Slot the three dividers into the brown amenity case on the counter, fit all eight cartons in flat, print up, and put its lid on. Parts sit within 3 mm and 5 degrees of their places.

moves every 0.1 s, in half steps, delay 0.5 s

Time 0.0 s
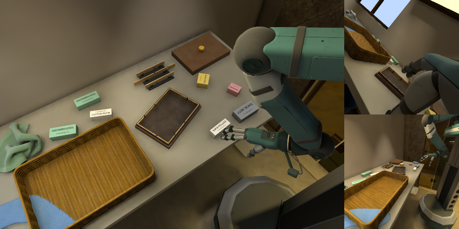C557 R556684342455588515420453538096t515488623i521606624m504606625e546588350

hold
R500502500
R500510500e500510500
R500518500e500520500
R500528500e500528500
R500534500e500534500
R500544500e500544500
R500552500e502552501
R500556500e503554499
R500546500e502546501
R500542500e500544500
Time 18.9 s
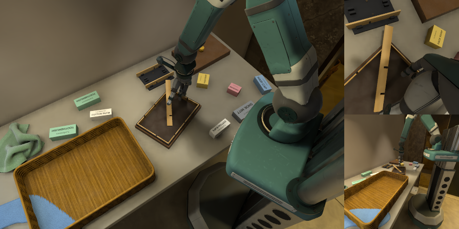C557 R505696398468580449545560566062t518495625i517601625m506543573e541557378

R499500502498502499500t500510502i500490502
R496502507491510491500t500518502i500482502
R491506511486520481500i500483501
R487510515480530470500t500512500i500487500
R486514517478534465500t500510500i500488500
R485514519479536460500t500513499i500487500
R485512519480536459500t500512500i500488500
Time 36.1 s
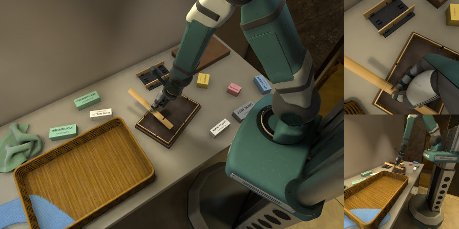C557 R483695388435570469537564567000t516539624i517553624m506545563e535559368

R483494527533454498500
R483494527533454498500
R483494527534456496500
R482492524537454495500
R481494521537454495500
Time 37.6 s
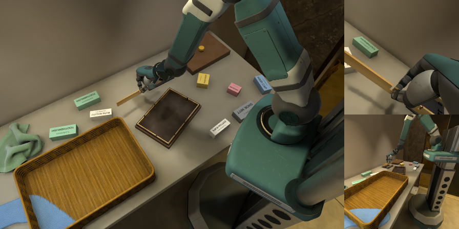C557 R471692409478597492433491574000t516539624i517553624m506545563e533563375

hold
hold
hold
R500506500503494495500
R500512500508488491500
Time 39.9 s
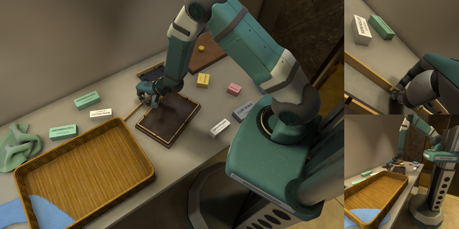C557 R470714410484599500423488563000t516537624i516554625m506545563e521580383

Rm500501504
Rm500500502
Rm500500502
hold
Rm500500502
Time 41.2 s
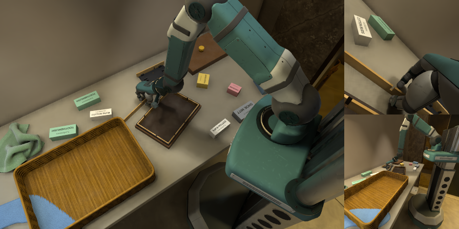C557 R470713410484599500423488563010t515529624i515564625m507544574e521580383

R501474498
R500480500
hold
hold
hold
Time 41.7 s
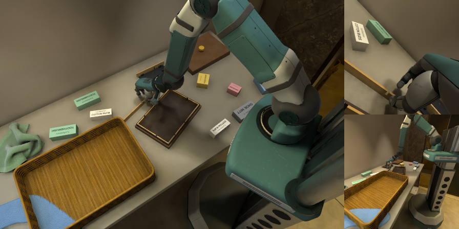C557 R470708410484599500423488563010t515529624i515564625m507544574e523576381

Rt514515499i504486497m499498492
Ri504484495
Rt514513499i504484495m499497492
Rt511505498m499498496
Rt509502498i501495498
Rt508502498
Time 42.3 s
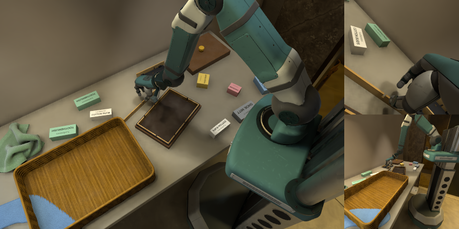C557 R470705410484599500423488563010t515529624i515564625m507544574e525573380

Rt507500499m500500499
Rt506500499
Rt506500499
Rt506500499
Rt506500498
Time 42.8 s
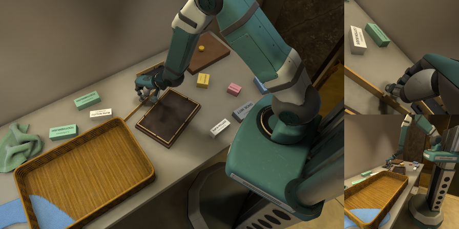C557 R470705410484599500423488563000t534543623i520547620m505540565e525573380

Rt506500498
R498500499501498498500t505500498
R492498498503486486500
R485498498508472470500
R477500496512452454500
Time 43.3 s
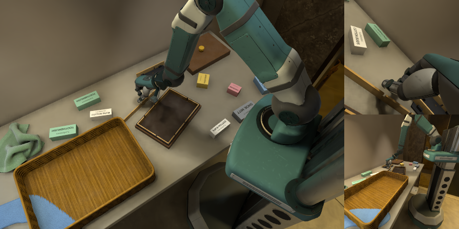C557 R470705410484599500423488563000t544543621i520545620m505540564e525573380

R471502495512436445500
R468502491511424440500
R473504487506418439500
R478506486502416444500
R484508484497418448500
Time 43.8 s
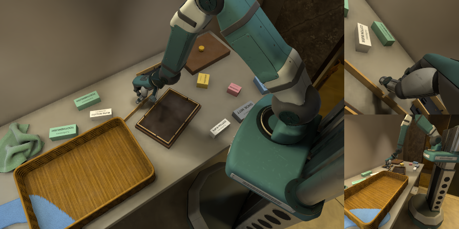C557 R469705410494600502416494555000t551543618i520545620m505540564e525572379

R488506484492426457500
R493504487492436466500
R499502490491454475500
R501502494494470483500
R501502498498484492500
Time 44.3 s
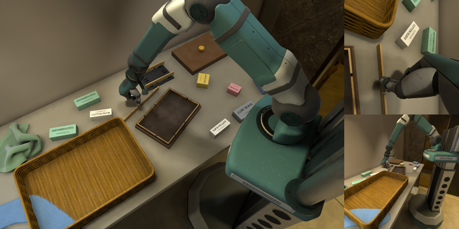C557 R464705408537590522408539493000t551543618i520545620m505540564e519577377

R500502500499494497500
hold
hold
R502508501t500501500
R502520501500502500500
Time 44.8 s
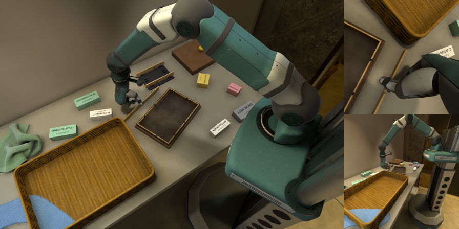C557 R462706406546580538437560450000t551543618i520545620m505540564e513586376

R502528501
R501530503
R499526502
R500520500
R501514498
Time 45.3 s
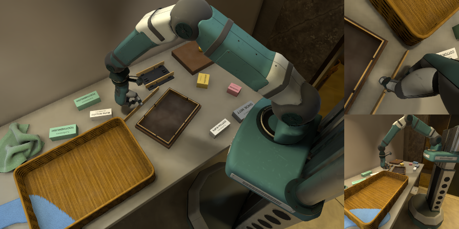C557 R462707406546580539440560448000t551543618i520545620m505540564e512587376

R500508500
R500504500
hold
hold
hold
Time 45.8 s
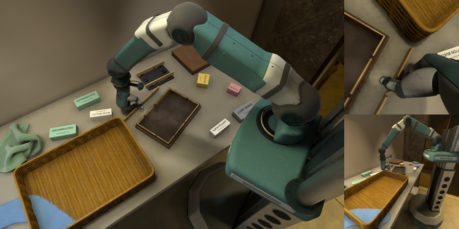C557 R462713406546580539439560448000t551544618i520545620m505540564e510592377

Rt494505500
hold
Rt494504500
Rt494502500
Rt494502500
Rt494502500
Rt494502500
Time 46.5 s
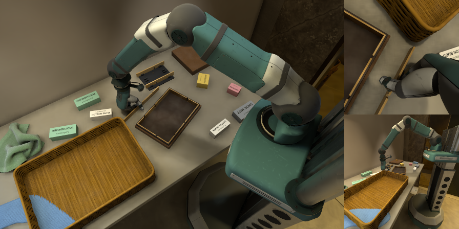C557 R462715406546580539439560448000t550544619i520545620m505540564e510592377

Rt494502500
Rt494503500
hold
Rt494503499i500499499
Rt494503500
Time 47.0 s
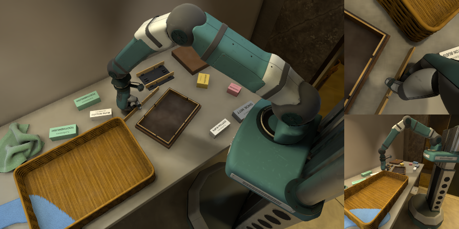C557 R462715406546580539439560448000t540549619i520545620m505540564e510592377

R500496500
R502476501500506500500
R503452502500516500500
R511440504500542500500
R522444506500568500500
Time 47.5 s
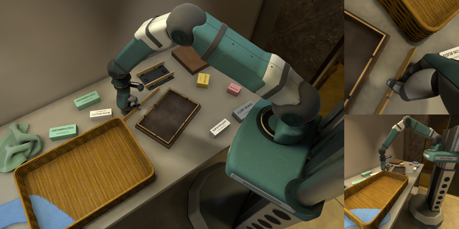C557 R462714406546580539439560448000t537550619i520546620m505540564e510592377

R533466507500588500500
R539488508500596500500
R546500508500602500500
R550500505500602500500
R555498501500602500500
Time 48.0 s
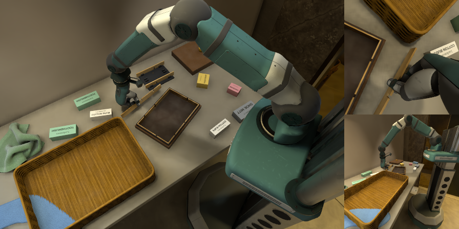C557 R464706406551580532432560457000t537551619i520546620m505540564e513587377

R558498498500602500500
R560500495500602500500
R563500490500602500500
R564500483500600500500
R566500477498598499500
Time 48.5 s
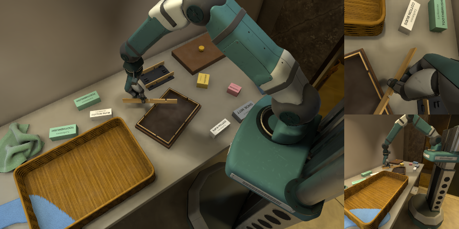C557 R474702406557580483423560523000t537551619i520546620m505540564e520579381

R563500473498598499500
R562500468500596500500
R559500464500592500500
R555500464498586499500
R546500466498576499500
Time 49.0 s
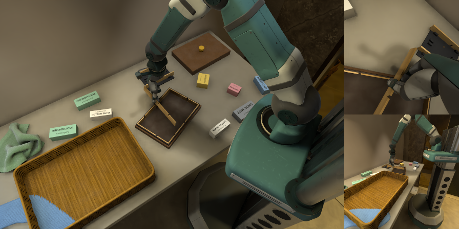C557 R489702402521580444471560575000t537551619i520546620m505540564e530570382

R535504469500562500500
R522514480500540500500
R510522490498522499500
R505518496
hold
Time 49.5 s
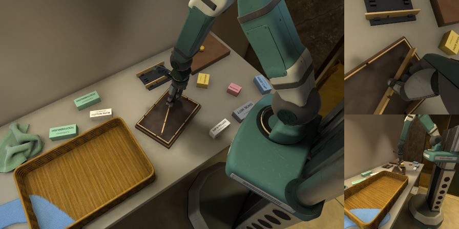C557 R503702394472580447537560571000t537551619i520546620m505540564e537562379

R500500500500500500500
hold
hold
R499500502500496500500
R499502502
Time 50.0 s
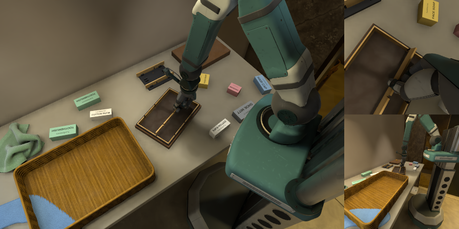C557 R508706390456580459558560555000t537551619i520546620m505540564e537562378

R499504502500496500500
R499506502
hold
R500504500
R503504499
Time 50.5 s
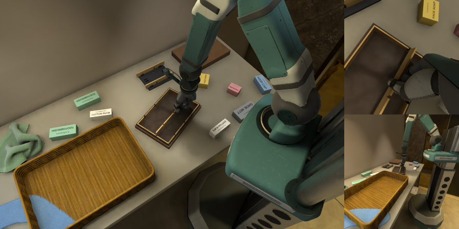C557 R508706390457580458558560555000t537551619i520546620m505540564e537562378

hold
R502502501500502500500
R501502503
R499504502
R499504502
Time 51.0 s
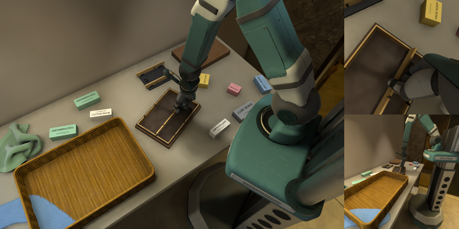C557 R507707391457580458557560556000t537551619i520546620m505540564e536563379

hold
R502502501
R500504500
R500506500
R500508500
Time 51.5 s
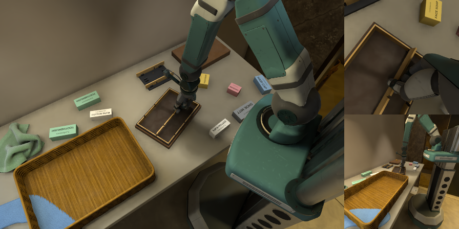C557 R508708391457580458557560556000t537551619i520546620m505540564e536563379

R500512500
R500512500
R500512500
hold
R501506498
